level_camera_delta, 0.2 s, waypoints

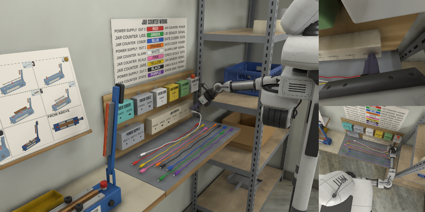R 207 550 1603, -63 69 35, 49 1 87, 0. Base. Camera 654, 0 32 95, 100 1 0

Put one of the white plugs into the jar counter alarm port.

R502498498501500500510 B500500500
